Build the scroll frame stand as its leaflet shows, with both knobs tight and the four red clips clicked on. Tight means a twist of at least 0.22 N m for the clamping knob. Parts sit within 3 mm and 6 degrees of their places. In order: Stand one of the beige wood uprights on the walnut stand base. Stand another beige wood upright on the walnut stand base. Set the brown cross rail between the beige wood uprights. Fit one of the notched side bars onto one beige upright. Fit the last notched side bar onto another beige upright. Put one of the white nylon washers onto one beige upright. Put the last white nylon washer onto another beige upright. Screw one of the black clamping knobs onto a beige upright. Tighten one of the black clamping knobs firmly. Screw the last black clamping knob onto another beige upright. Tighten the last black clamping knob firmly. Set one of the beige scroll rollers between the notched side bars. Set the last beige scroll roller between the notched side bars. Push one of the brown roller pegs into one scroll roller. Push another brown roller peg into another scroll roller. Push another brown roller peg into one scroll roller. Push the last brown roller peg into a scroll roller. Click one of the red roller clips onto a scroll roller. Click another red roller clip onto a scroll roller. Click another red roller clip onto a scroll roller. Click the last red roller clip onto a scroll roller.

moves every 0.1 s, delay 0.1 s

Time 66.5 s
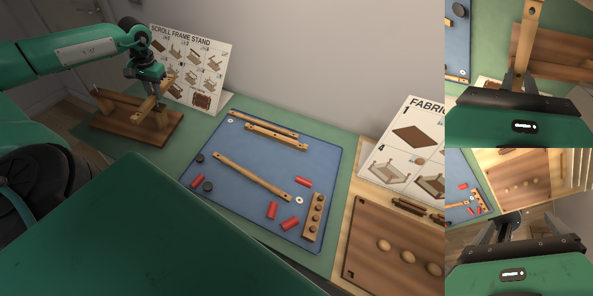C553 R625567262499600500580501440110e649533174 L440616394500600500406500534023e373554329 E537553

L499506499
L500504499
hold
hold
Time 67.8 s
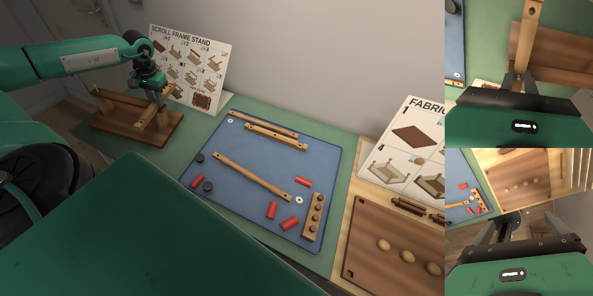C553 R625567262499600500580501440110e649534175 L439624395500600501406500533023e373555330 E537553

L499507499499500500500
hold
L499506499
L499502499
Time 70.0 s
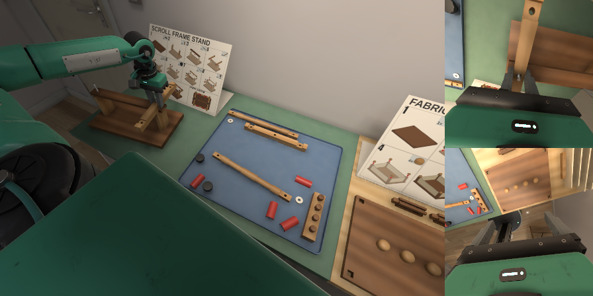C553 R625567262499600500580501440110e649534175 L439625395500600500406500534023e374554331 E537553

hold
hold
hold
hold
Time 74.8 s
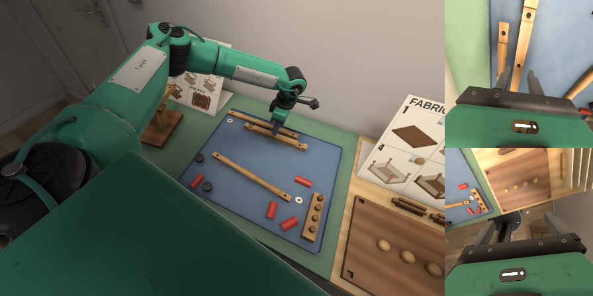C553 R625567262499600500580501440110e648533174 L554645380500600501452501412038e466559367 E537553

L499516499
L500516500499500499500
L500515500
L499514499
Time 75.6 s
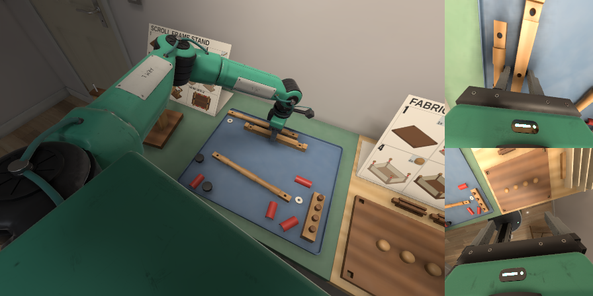C553 R625567262499600500580501440110e648533174 L554656381500600500452500412038e468566366 E537553

L499499500500500500462
hold
hold
hold
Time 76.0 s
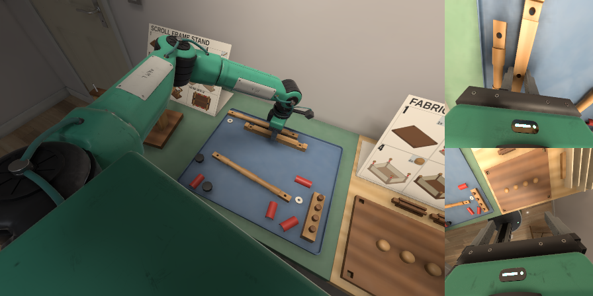C553 R625567262499600500580501440110e648533174 L554657381500600500452500412023e469566366 E537553

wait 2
L499489499
L499476499500501500500
L497464500500504500500e495480503
Re500498502 L491459501500507500500e490477503
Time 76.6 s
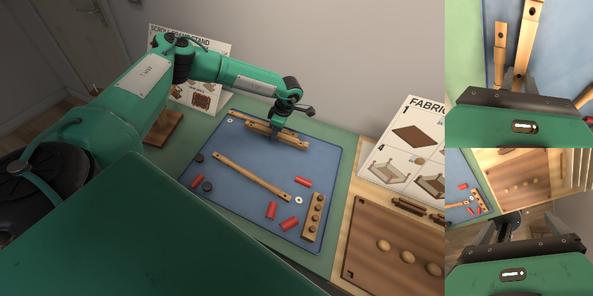C553 R625567262499600500580501440110e648533174 L554652380500600500452500412023e467563367 E537553

L476463503500510500500
L460470507500511500500
L451477508499511500500
L450478509499511500500
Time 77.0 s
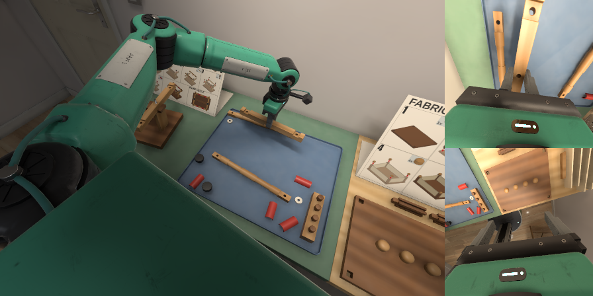C553 R624568262499600500580501440110e648533174 L544637382500600500440501420023e456555369 E537553

L450479509500511501500
L450478509500511501500
L450479508500511500500
L450479508499511500500e456490489
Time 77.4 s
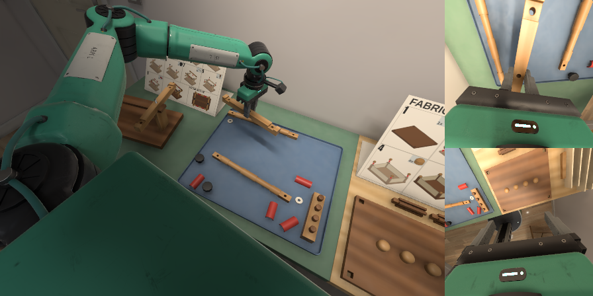C553 R625567262499600500580501440110e648533174 L523628386500600500428500431023e434550367 E537553

L450479508499511500500
L450480508500511501500
L449482508500511501500
L449482509500511500500
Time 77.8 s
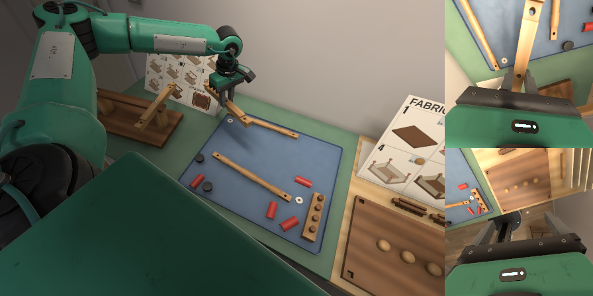C553 R625567262499600500580501440110e648533174 L502619390500600500417500444023e414547361 E537553

L449484509500511500500
L448486508500511501500
L448487508500511501500
L448488509500510500500
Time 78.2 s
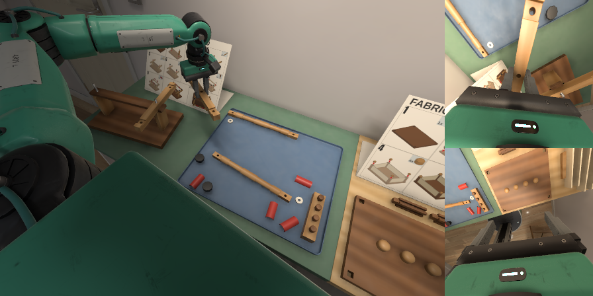C553 R625567262499600500580501440110e648533174 L479613395500600500409500459023e397548352 E537553

L448489509500510500500
L448489508500511500500
L447490508500511500500
L447491509500511501500
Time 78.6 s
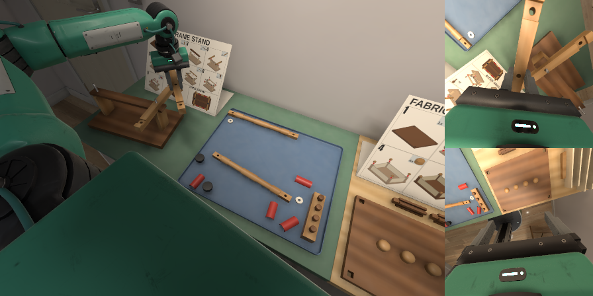C553 R625567262499600500580501440110e649533174 L457608399500600500403500475023e383551341 E537553

L448492509500511501500
L448494508500511500500
L447496508500511500500
L447498508500511500500
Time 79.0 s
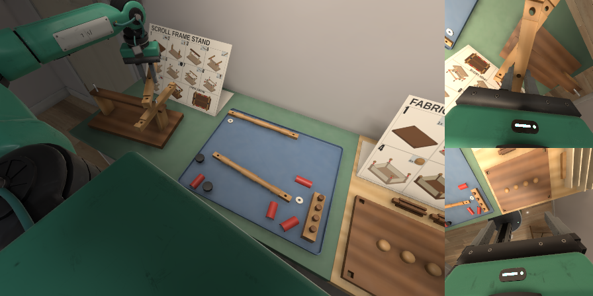C553 R625567262499600500580501440110e649533174 L434605403500600500400500491023e374553331 E537553

L447499509501511500500
Re500499501 L447499509501511501500e492507488
L447499508500511501500e494508490
L448499508500511500500
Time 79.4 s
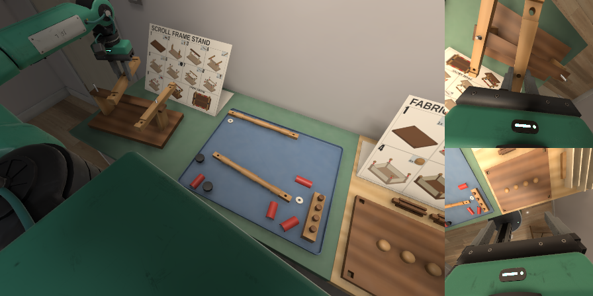C553 R625567262499600500580501440110e649533174 L410605408500600500400500508023e369556324 E537553

L448500508501511500500
L450500508501510501500
L458506506500509501500
L470513505500509500500
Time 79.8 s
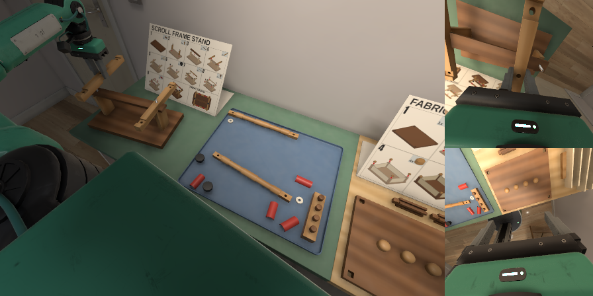C553 R625567262499600500580501440110e649533174 L388606412500600500403500524023e367557321 E537553

L484517502501506500500
L494516500501504501500
L499509499
hold
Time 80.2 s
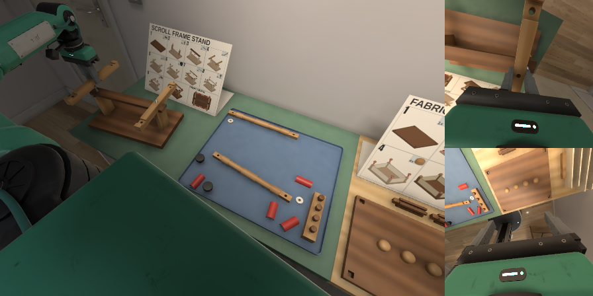C553 R625567262499600500580501440110e649533174 L379613414500600500406500534023e367557321 E537553

L500498498
hold
hold
hold
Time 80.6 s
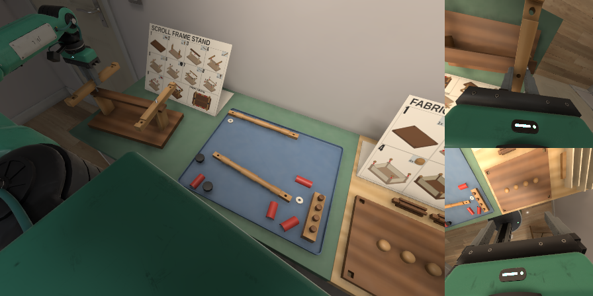C553 R625567262499600500580501440110e649533174 L379614414500600501406500534023e367557321 E537553

L502498498
hold
L501497498
hold
hold
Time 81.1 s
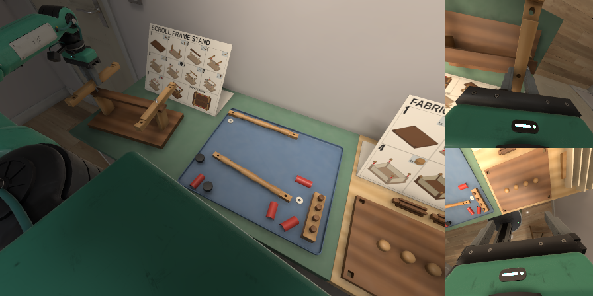C553 R625567262499600500580501440110e649533174 L379614414500600501406500534023e367557321 E537553

hold
L495500503
L490500507500499499500
L489501508
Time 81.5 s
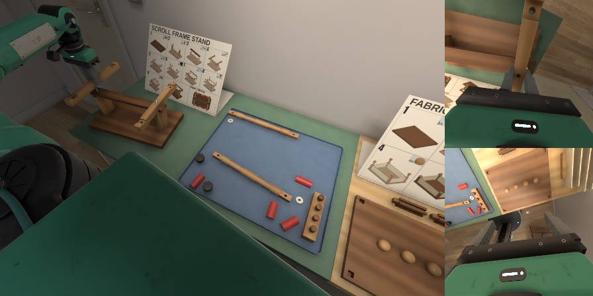C553 R625567262499600500580501440110e649533174 L378614415500600501406500534023e367557321 E537553

L490501507
L493502504
L496504501
L498505499
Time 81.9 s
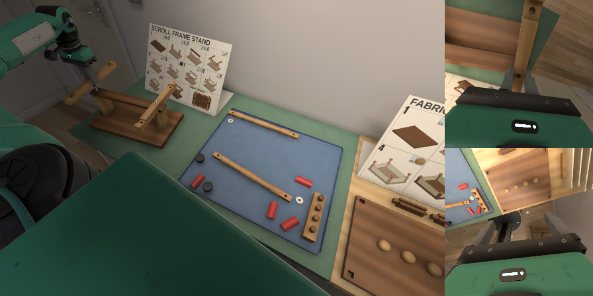C553 R625567262499600500580501440110e649533174 L374616418501600500406501533023e370556324 E537553

L500504499
L500502499
hold
hold
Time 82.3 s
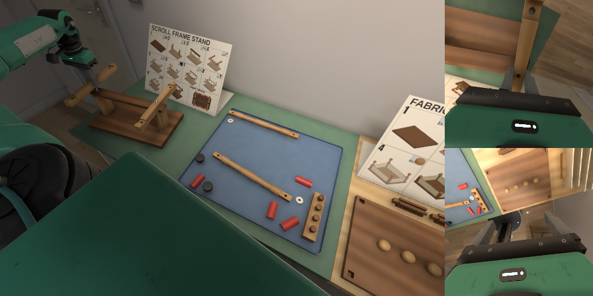C553 R625567262499600500580501440110e649533174 L374618418501600500406501533023e370556325 E537553

hold
L501503498
L501509498
L500512499
L500512499
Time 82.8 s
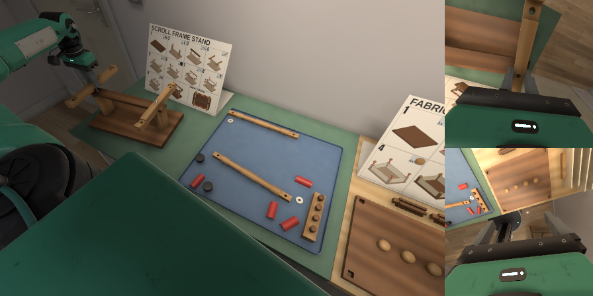C553 R625567262499600500580501440110e649533174 L374620418501600500406500533023e370555325 E537553

L500510498
L500506498
L500505498
hold
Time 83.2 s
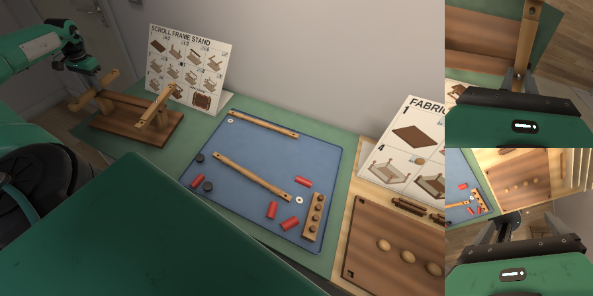C553 R625567262499600500580501440110e649533175 L374624418500600501406500534023e370555326 E537553

hold
L499500499
L499496499
L499496498
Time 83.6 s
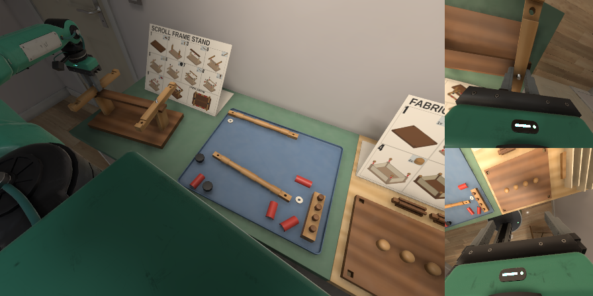C553 R625567262499600500580501440110e649533175 L374624418500600500406500534023e370555326 E537553

L500496497
hold
L501498498
L500500499
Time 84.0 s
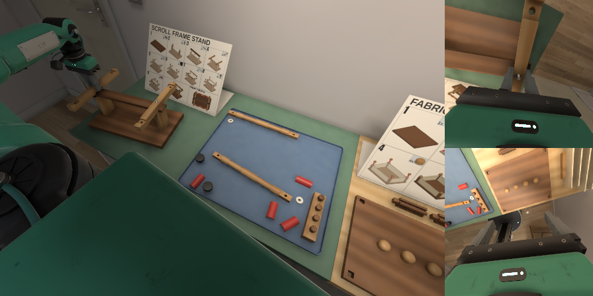C553 R625567262499600500580501440110e649533174 L374623418501600500406501533023e370555325 E537553

L500502499
L500502499
L501501498
hold
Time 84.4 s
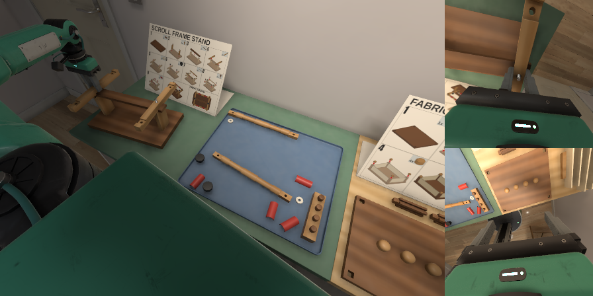C553 R625567262499600500580501440110e649533174 L374625418501600500406501533023e370555325 E537553

hold
hold
L500500499
L500501499
hold
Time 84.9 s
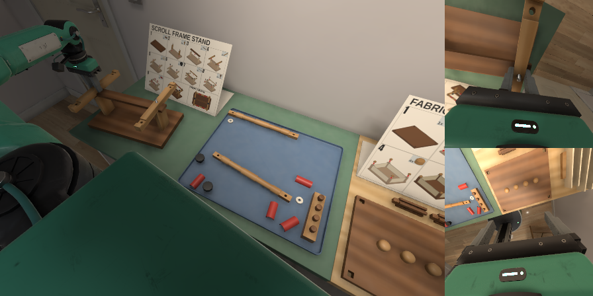C553 R625567262499600500580501440110e649533174 L374625418501600500406501533023e370555325 E537553

hold
L500499499500500500512
hold
hold
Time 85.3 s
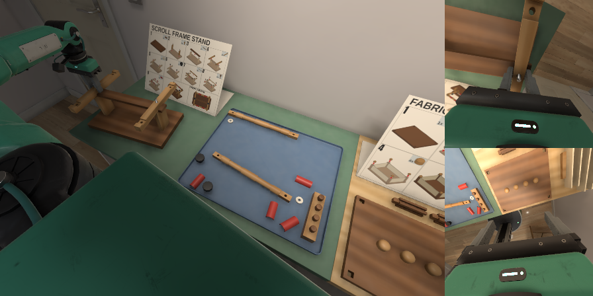C553 R625567262499600500580501440110e649533174 L374625418501600501406500533035e370555325 E537553

L500498498
hold
hold
hold
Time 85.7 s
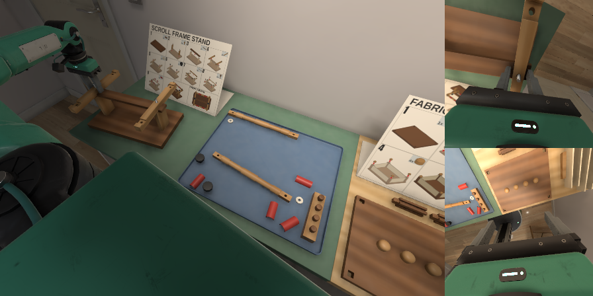C553 R625567262499600500580501440110e649533174 L374625418501600501406500533035e370555325 E537553

hold
L500487499
L500475499500499500500
L501463498500496500500e499503498
L504458498500493500494
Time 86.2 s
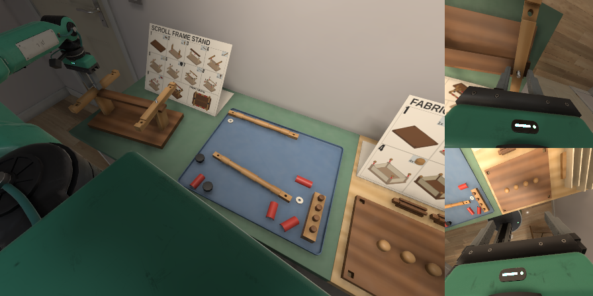C553 R625567262499600500580501440110e649533174 L374620418501600500406501533035e370555324 E537553

L518463497500489500500
L535473496500485500500
L547484495500484500500
L553492495500485500500
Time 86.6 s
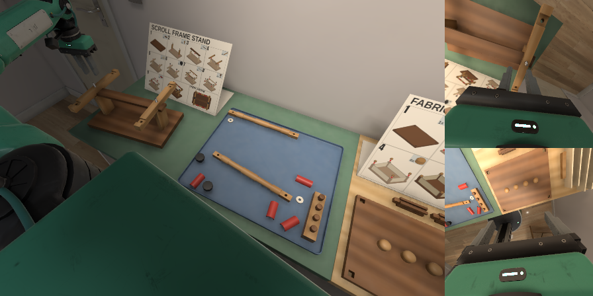C553 R625566262499600500580501440110e649533174 L381605417501600501402501517029e369555324 E537553

L555496495500486500500
L555497494500486500500
L554498494500486500500
L554499494499486500500
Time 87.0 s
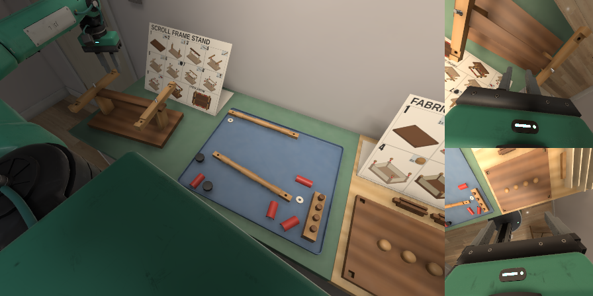C553 R625566262499600500580501440110e649533174 L405603415500600501400500495029e371554327 E537553

L554502494499486499500e514493518
L554503494500486499500e516492519
Re500499501 L554505494500485500500e518491520
L553508494500485500500
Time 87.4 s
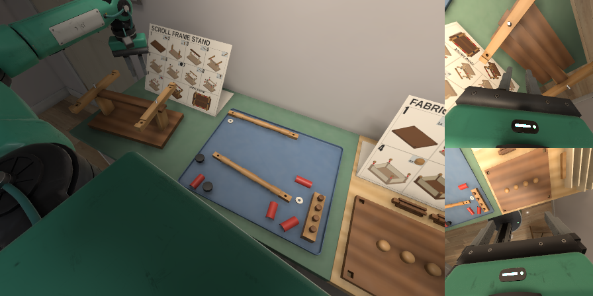C553 R625567262499600500580501440110e649533174 L428605413500600501403500474029e377553334 E537553

L553508496501486500500
L552511494500486500500
L552513494500486499500
L551515495500486499500e531493524
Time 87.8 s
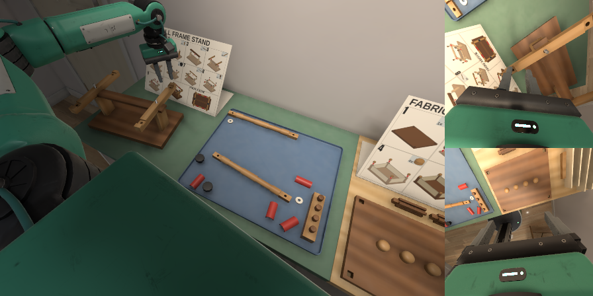C553 R625567262499600500580501440110e649533174 L451609411500600500411500454029e386550344 E537553

L551518495500486500500
L550519495501485500500
L548523494500485500500
L547523495500486499500
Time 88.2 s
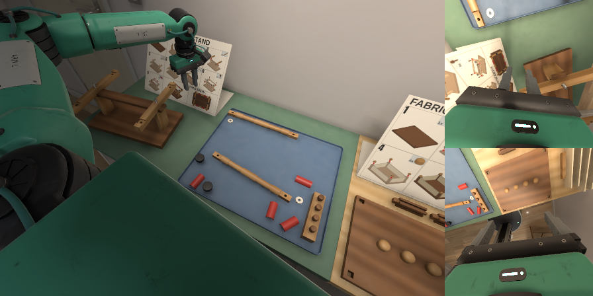C553 R625567262499600500580501440110e648533174 L474617409500600500424500435029e399548353 E537553

L547524496501486499500
L547524495501486500500
L546525495500486500500
L544526495500486499500e542508514
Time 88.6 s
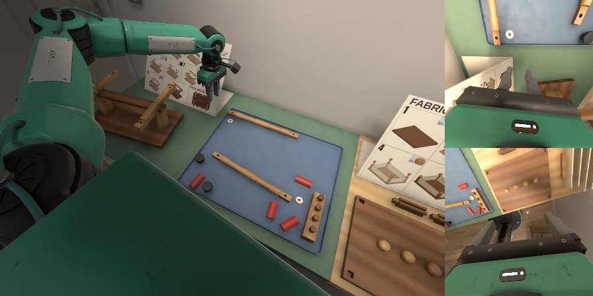C553 R625567262499600500580501440110e648533174 L494628407500600500439500420029e416550362 E537553

L533529496501488499500
L520530498501491500500
L509526498500493500500
L503519499500495499500
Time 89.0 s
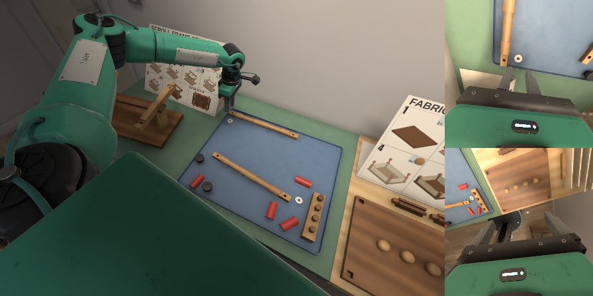C553 R625567262499600500580501440110e648533174 L509641406500600500455500411029e430555366 E537553

L500510499
L499503499
hold
hold
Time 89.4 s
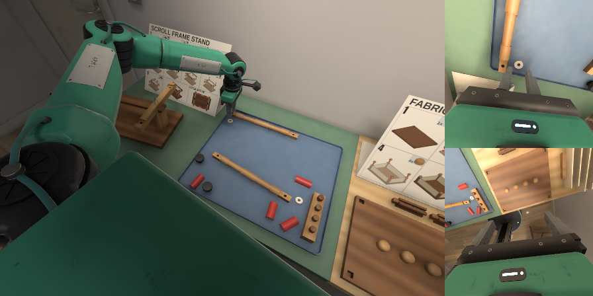C553 R625567262499600500580501440110e648533174 L510647406501600500459500409029e432558366 E537553

hold
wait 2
L498499500
hold
L499499499
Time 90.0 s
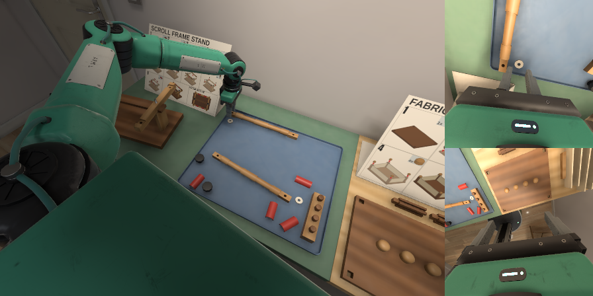C553 R625567262499600500580501440110e648533174 L510647406501600500459500409029e432557366 E537553

hold
L500500499
L500505499
L499511499
L499515499500500501500
L499516499
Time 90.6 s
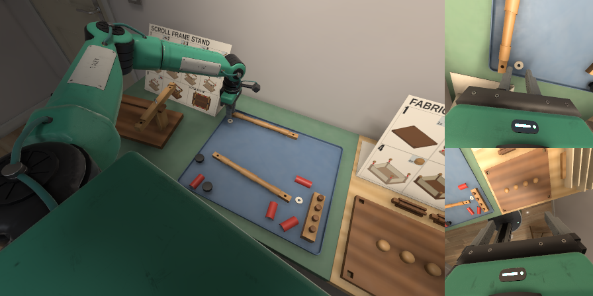C553 R625567262499600500580501440110e648533174 L510649406501600500459500409029e432559366 E537553

L500515499
L499513499
L499510499
L499506499
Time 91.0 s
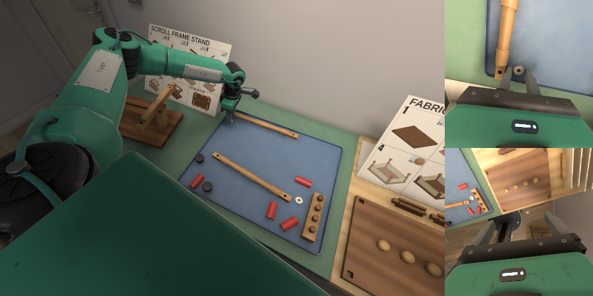C553 R625567262499600500580501440110e648533174 L510657406500600500459500409029e434562367 E537553

L500503499
hold
hold
hold
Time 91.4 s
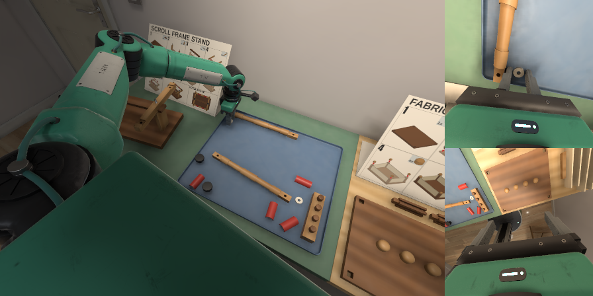C553 R625567262499600500580501440110e648533174 L510659406500600500459500409029e435563367 E537553

L499499499500500500471
hold
hold
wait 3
L500488499
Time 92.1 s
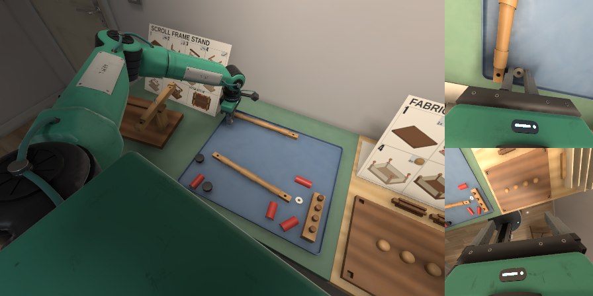C553 R625567262499600500580501440110e648533174 L510659406500600500459500409022e435563367 E537553

L499475499
L497464499e493482500
L492459498500499500500
L481457495500498500500
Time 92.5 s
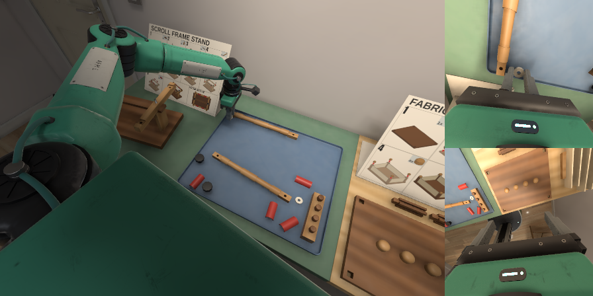C553 R625567262499600500580501440110e648533174 L509650405500600500459500409022e432558366 E537553

L468460493
L463461492500499500500
L462461491500499500500
L461463491499498500500
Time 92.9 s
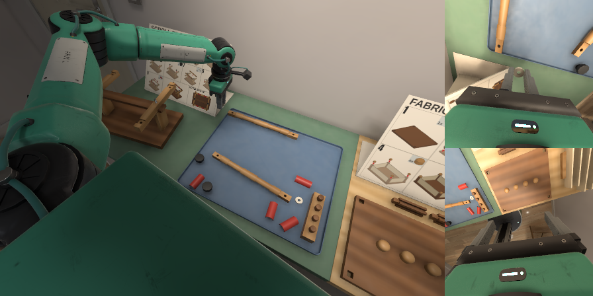C553 R625567262499600500580501440110e648533174 L498632403500600501461501408022e417551362 E537553

L459466491
L457469491500499500500
L455472490500499500500
L452476489499498500500
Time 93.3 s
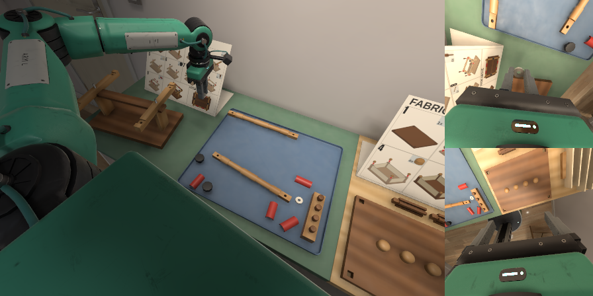C553 R625567262499600500580501440110e648533174 L480617400501600501463501407022e399548353 E537553

L451480489
L450486489500499500500
L450492489
L456499490500499500500
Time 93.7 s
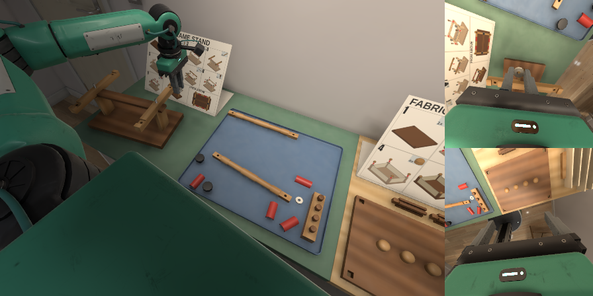C553 R625567262499600500580501440110e648533174 L459609396501600501465501407022e383551341 E537553

L464505492500498501500
L478511495
L491514497
L498510499
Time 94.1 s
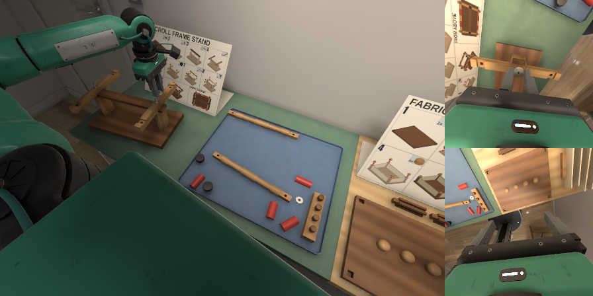C553 R625567262499600500580501440110e649533174 L444611393501600501466501406022e374554331 E537553

hold
hold
hold
hold
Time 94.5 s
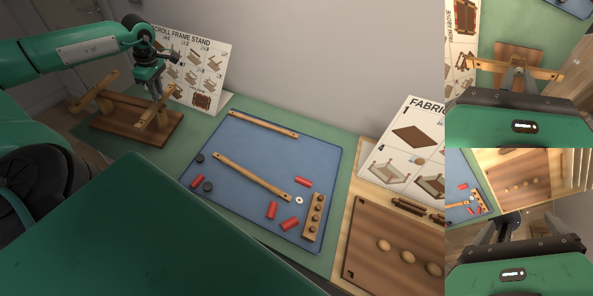C553 R625567262499600500580501440110e649533174 L443614393500600501466501406022e373554330 E537553

L495502501
L490505502499500500500
L490505502
L494504501
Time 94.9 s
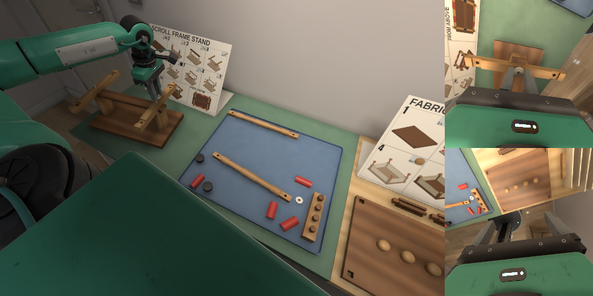C553 R625567262499600500580501440110e649533174 L441615393500600500466500406022e373554330 E537553

L497504500500500500500
L499504499
L500504499
L500504499
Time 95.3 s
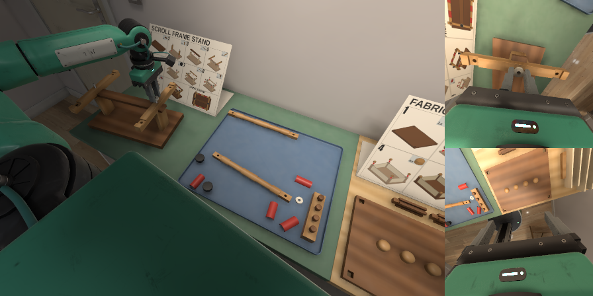C553 R625567262499600500580501440110e649533174 L440617394500600500466500406022e373554329 E537553

hold
hold
hold
L500503499
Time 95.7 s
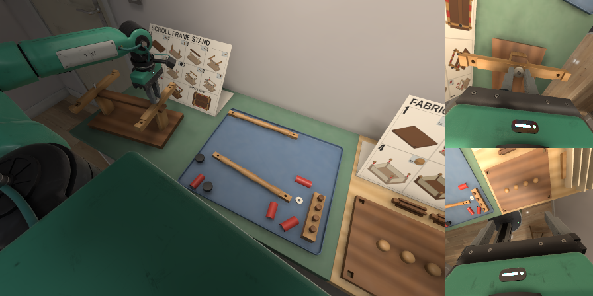C553 R625567262499600500580501440110e649533174 L440618394500600500466500406022e373554329 E537553

L500506499
L500507499
L500505499
hold
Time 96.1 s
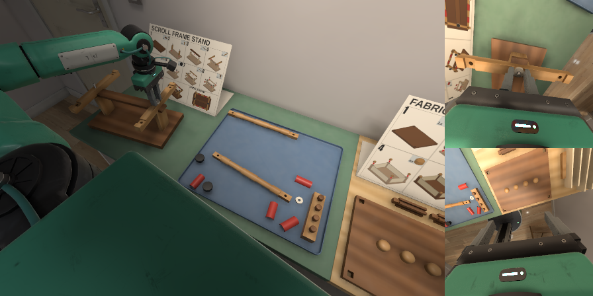C553 R625567262499600500580501440110e649533174 L440621394500600500466500406022e373554330 E537553

hold
hold
L499501499500500500512
L499500499
hold
